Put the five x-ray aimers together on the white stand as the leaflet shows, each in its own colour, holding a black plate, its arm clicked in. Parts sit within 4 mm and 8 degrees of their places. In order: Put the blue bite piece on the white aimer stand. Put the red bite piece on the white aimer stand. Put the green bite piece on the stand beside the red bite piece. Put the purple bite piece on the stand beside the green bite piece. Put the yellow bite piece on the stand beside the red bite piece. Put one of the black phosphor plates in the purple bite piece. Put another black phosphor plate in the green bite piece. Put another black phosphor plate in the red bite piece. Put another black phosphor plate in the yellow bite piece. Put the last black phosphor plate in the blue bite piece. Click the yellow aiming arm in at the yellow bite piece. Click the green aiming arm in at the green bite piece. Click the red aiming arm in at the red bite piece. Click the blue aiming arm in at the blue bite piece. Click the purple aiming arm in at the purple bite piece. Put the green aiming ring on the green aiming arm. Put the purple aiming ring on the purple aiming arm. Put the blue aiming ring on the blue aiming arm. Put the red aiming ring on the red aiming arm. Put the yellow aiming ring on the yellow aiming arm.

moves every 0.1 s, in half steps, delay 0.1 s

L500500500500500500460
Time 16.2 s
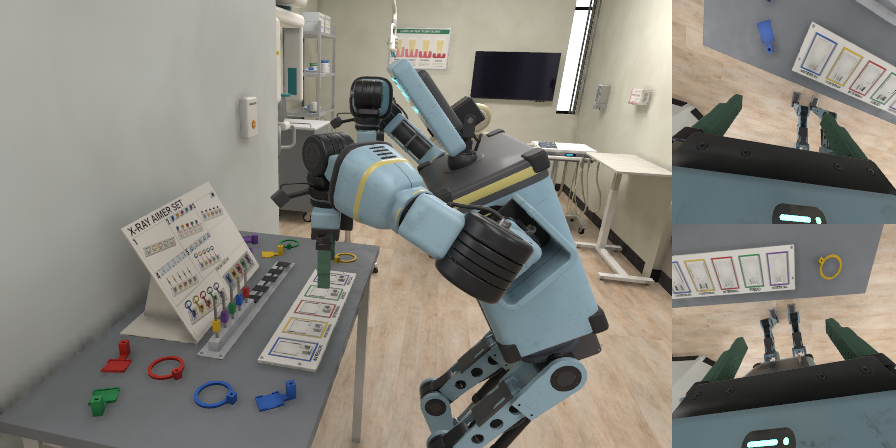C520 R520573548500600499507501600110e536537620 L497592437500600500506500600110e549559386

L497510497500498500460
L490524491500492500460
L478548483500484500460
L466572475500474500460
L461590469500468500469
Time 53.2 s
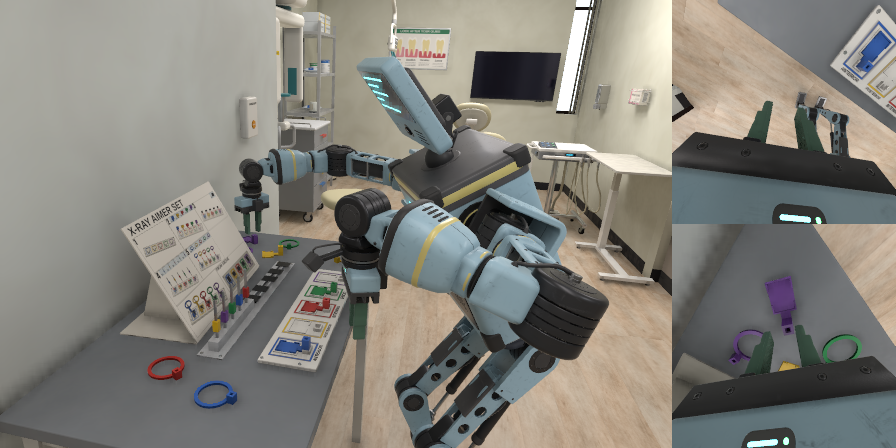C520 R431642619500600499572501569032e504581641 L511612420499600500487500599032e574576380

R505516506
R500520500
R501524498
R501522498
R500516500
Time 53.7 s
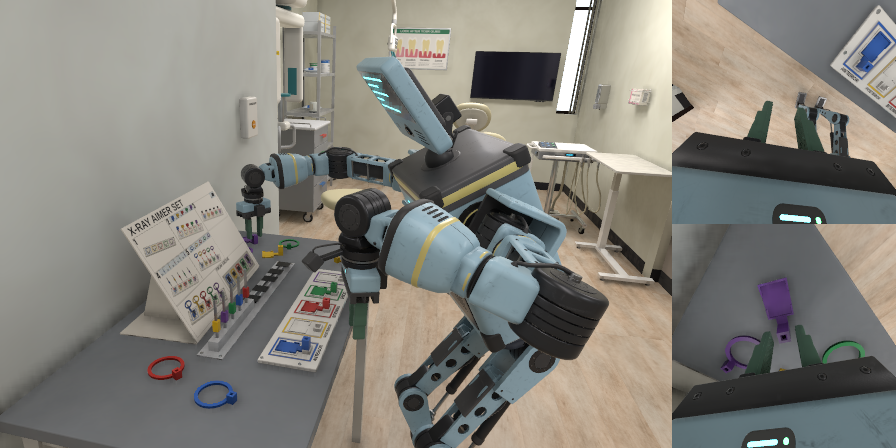C520 R431647620500600499572501569032e504583641 L511612420499600500487500599032e574576380

R500510500
R500504500
hold
R500500500501500498468
hold
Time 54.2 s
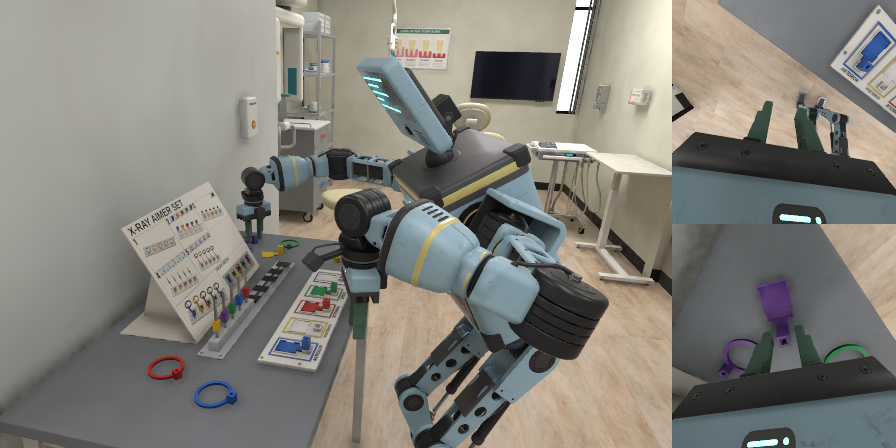C520 R431648620500600499573501569032e504584641 L511612420499600500487500599032e574576380

hold
hold
hold
hold
R500480500500498500500
R506460494
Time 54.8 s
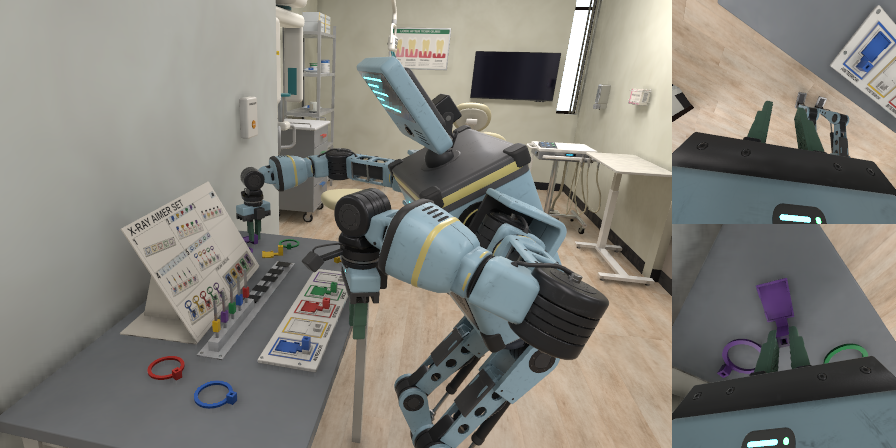C520 R431647620501600500572500569015e504583641 L511612420499600500487500599032e574576380

R530448470500494500500 L501500498
R556448446500490500500
R574456431500486500500e527472527
R586468420500486500500
R591478415499484497500
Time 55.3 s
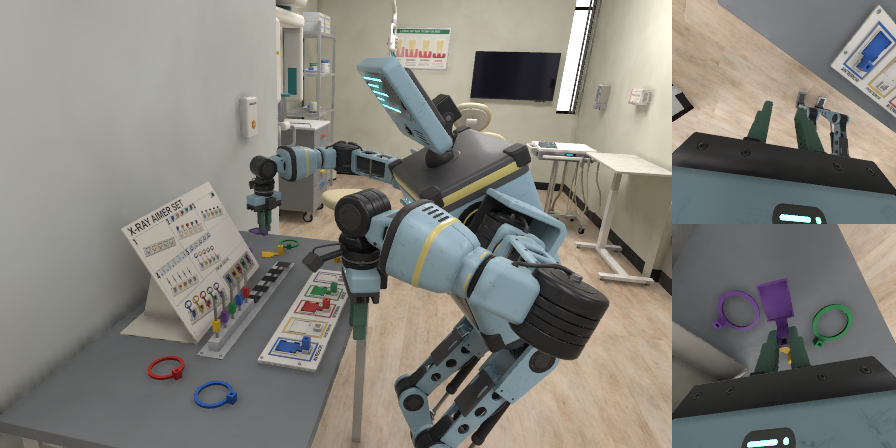C520 R444635607500600500566500575015e509578646 L511612420499600500487500599032e574576380

R591484417499480497500
R591488415499478497500
R591490415499476497500
R592492413499472497500e487486488
R591494415498472499500
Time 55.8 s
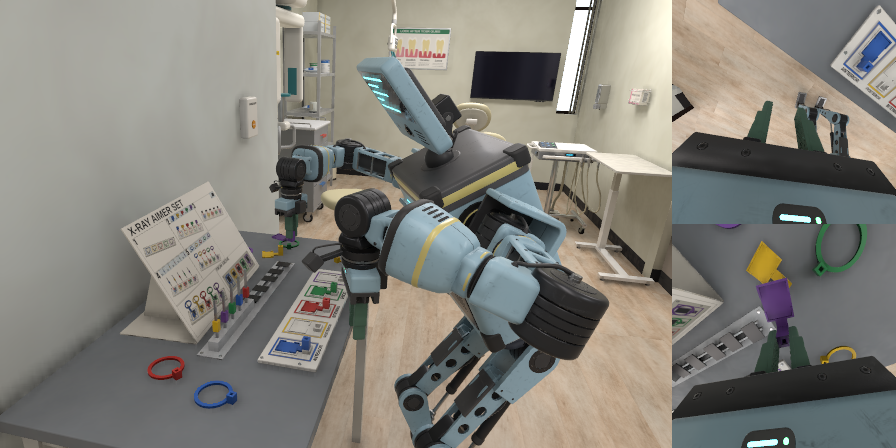C520 R471631581500600500547500588015e510575647 L511612420499600500487500599032e574576380

R591496415500476500500
R592500413501480498500
R592508413499482497500
R589514415499484497500e452492437
R581528422499486497500e453494429
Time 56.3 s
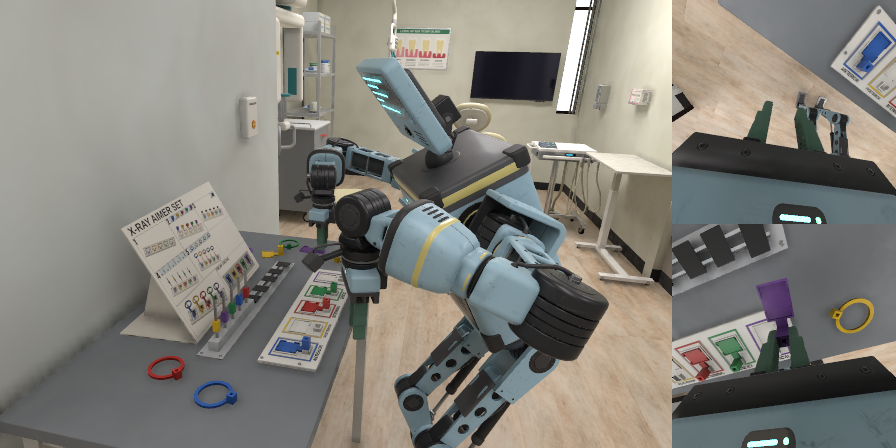C520 R494632560500600500530500595015e502574638 L511612420499600500487500599032e574576380

R569540433498488499500
R545542457498490499500
R518536483
R504520495
R500508500
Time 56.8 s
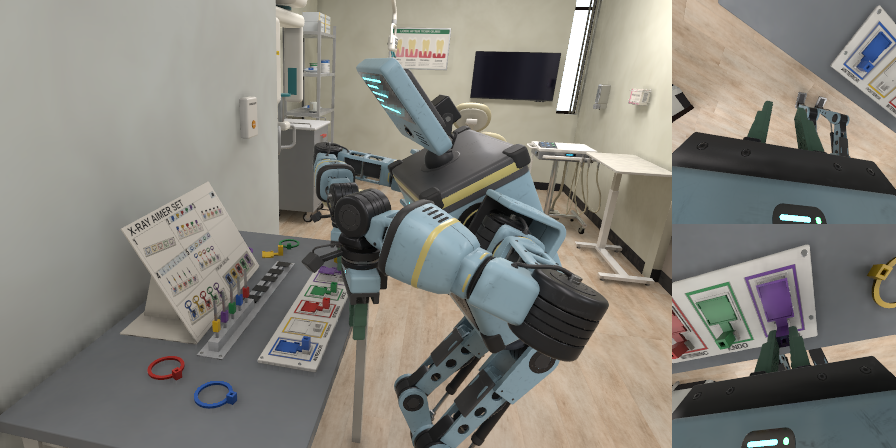C520 R506641548501600500522500597015e493576623 L511612420499600500487500599032e574576380

R500502500
hold
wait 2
R498504499
R495506496502500501500
R497508497
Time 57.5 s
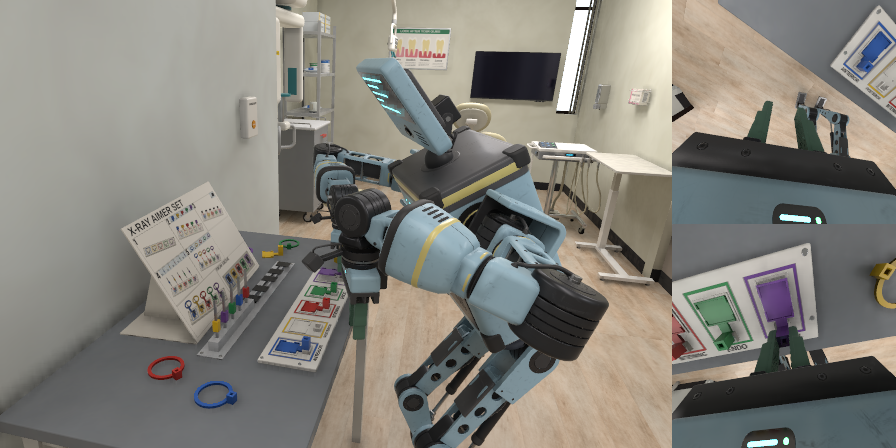C520 R506642548501600499522500597015e493577623 L511612420499600500487500599032e574576380

R500506500
R500508500
R500510500
R500512500
R500510500
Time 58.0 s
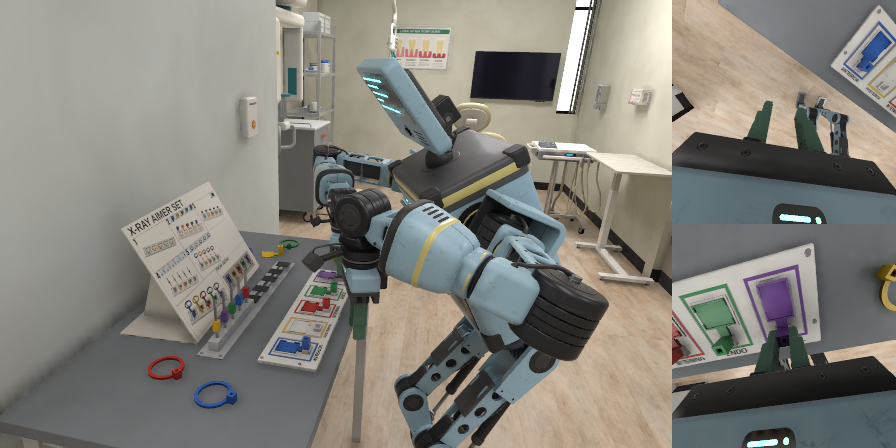C520 R506644547501600500522500597015e492578622 L511612420499600500487500599032e574576380

R500506500
hold
R500502500
hold
hold
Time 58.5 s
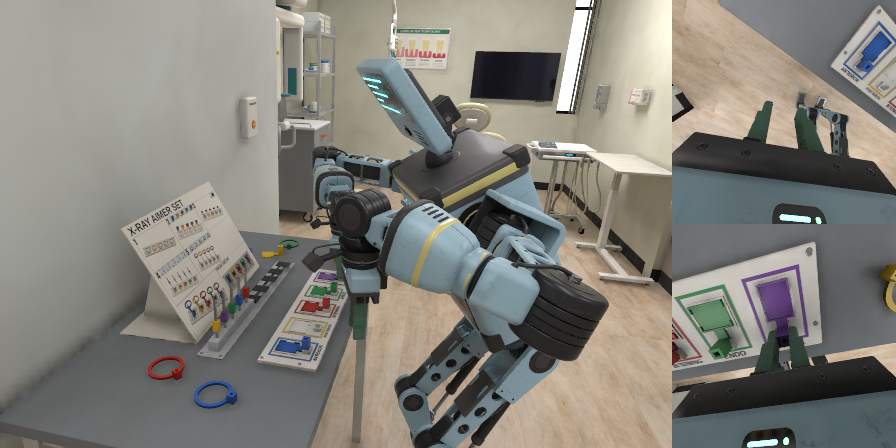C520 R505646547500600500522500597015e492579622 L511612420499600500487500599032e574576380

hold
R500500500500502500517
hold
hold
hold
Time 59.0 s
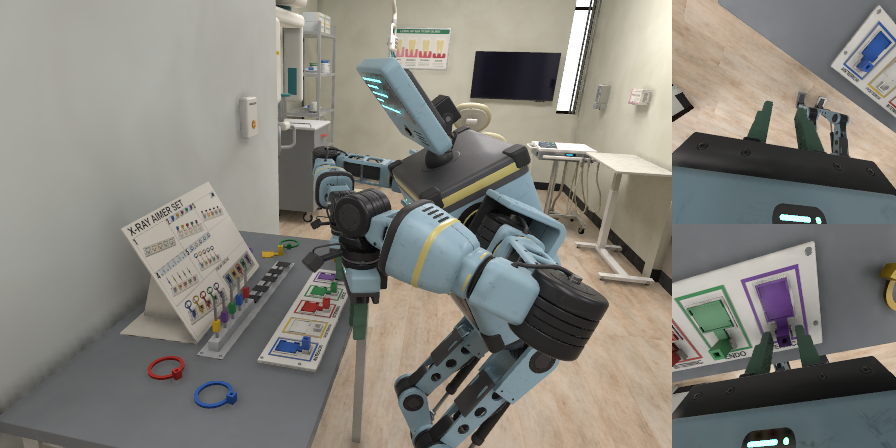C520 R505646547500600500523500597032e492579622 L511612420499600500487500599032e574576380

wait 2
R500482500
R497464503500498500500
R477456520500494500500
R452456542500492500500
R431464562500488500500
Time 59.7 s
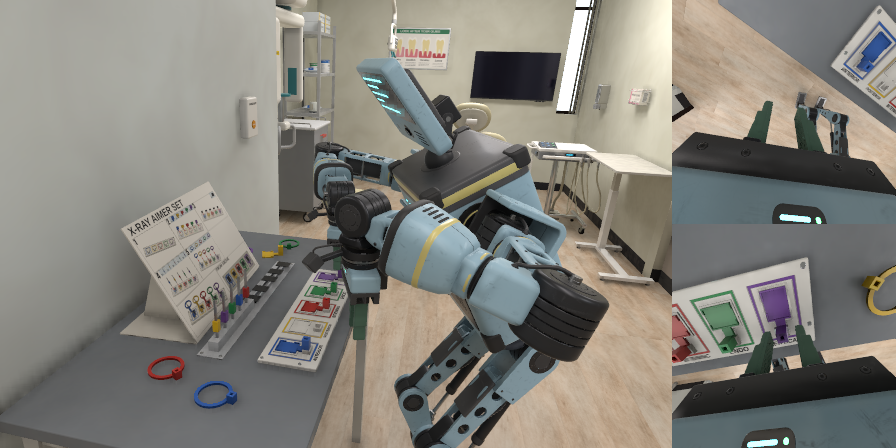C520 R500637552500600500519500598032e496575628 L511612420499600500487500599032e574576380

R420478576502484501500e545490570
R416492581502480501500
R418506583500478500500
R417516585500478500500
R419520586502478501500
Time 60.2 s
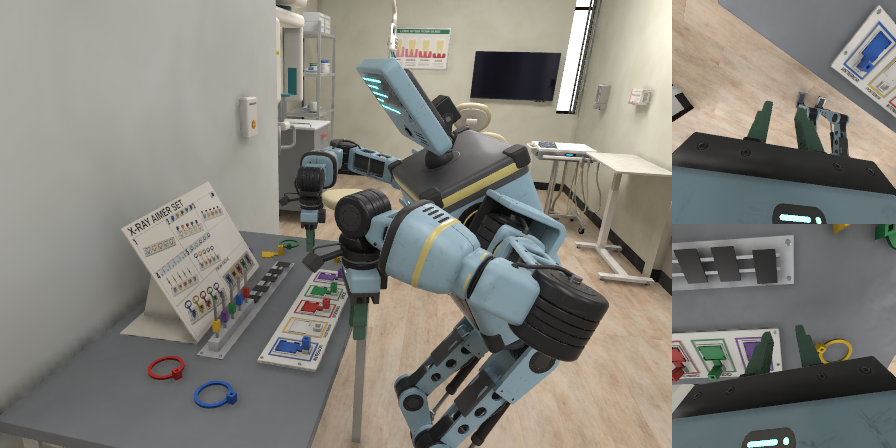C520 R480635572501600500503500600032e506576642 L511612420499600500487500599032e574576380

R418518583502482501500
R416514581501486503500e517504518
R429510568501488503500
R445506550500492500500
R468510528500494500500
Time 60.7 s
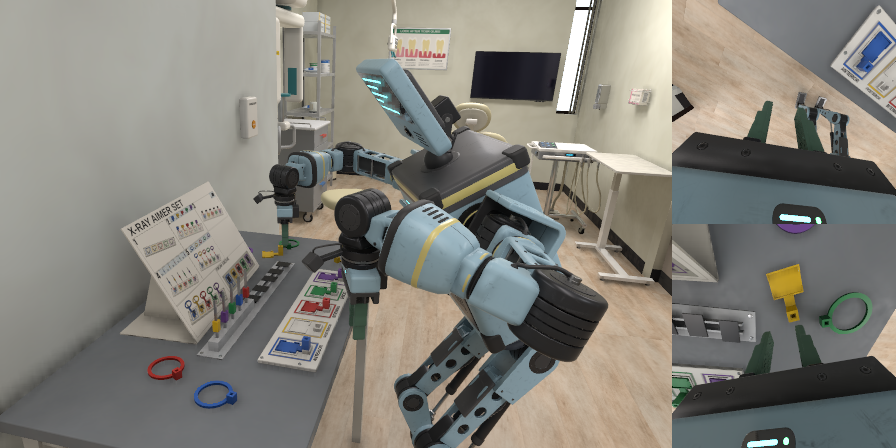C520 R459639594501600500489500599032e512579649 L511612420499600500487500599032e574577380

R488514511
R497510501 L500500500
R499504497
hold
hold
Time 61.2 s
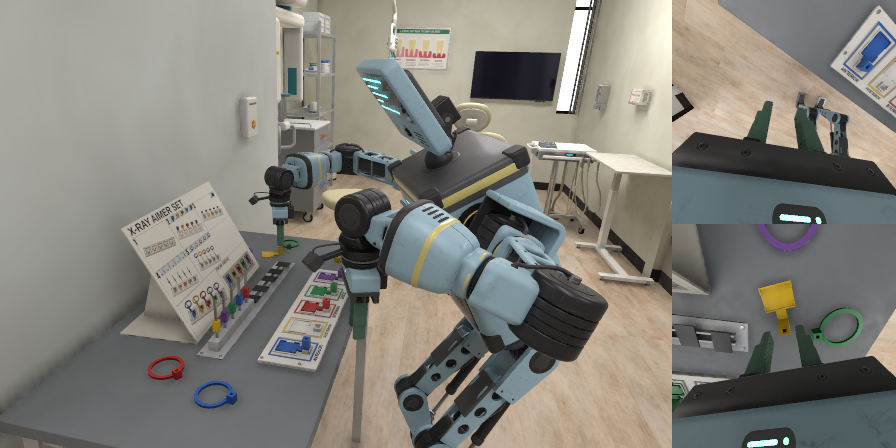C520 R456641596500600500487500599032e511580648 L511612420499600500487500599032e574577380

R500500500
hold
R500502500
R500512500
R499524502
R500528500
R500524500
R500518500
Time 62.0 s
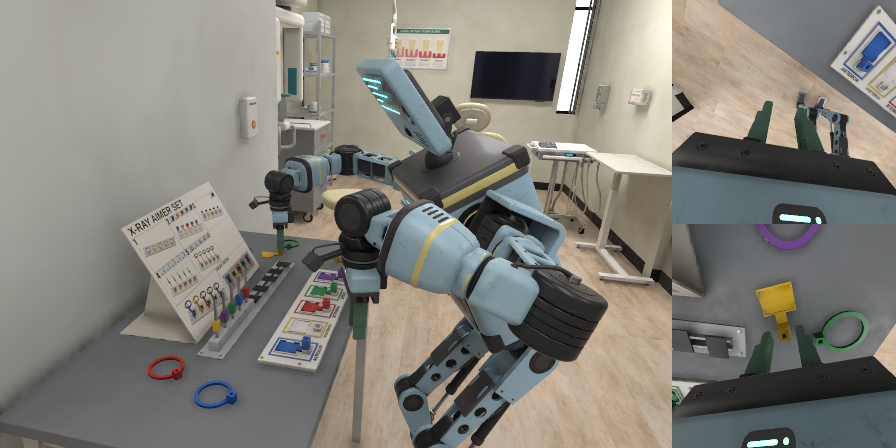C520 R456646596501600500487500599032e511582648 L511612420499600500487500599032e574577380

R500512500
R500506500
hold
R500500500499500502468
hold
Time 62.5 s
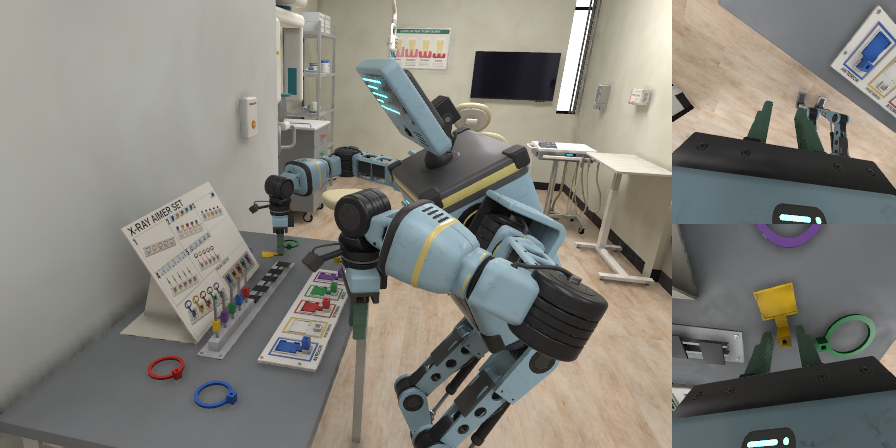C520 R456648596500600500487500599032e511583648 L511612420499600500487500599032e574577380

R500500500500500500500
hold
hold
hold
R501480498
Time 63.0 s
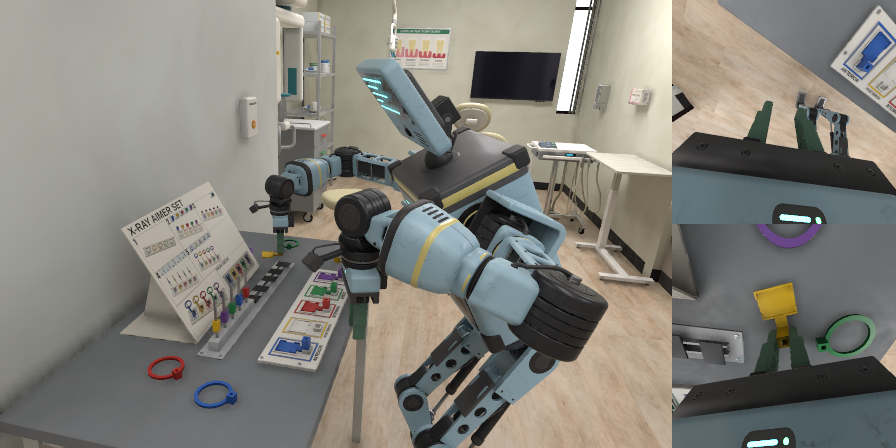C520 R456648596500600500487500599015e511583648 L511612420499600500487500599032e574577380

R503458490
R512448460500504500500e488472486
R524448424500506500500
R529458398500508500500
R535472387501508498500
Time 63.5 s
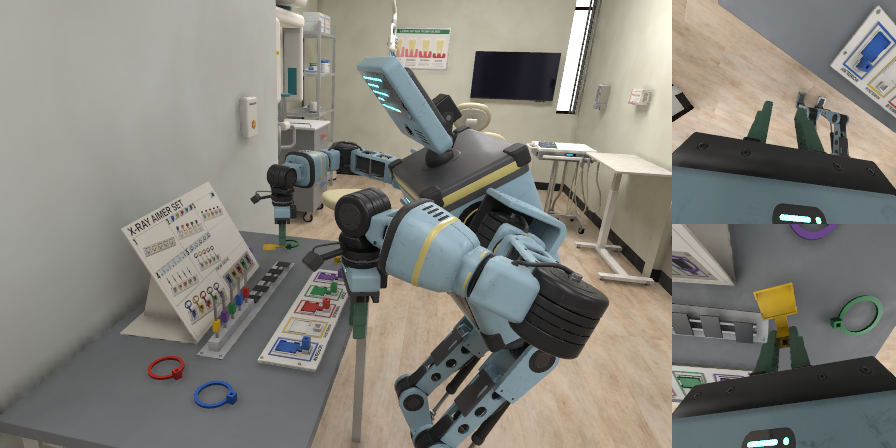C520 R460637584499600500490500599015e508578645 L511612420499600500487500599032e574576380

R536482383500508500500e450482432
R537488382500510500500e452478426
R537490382500512500500
R535490381498512499500
R535492381498514499500
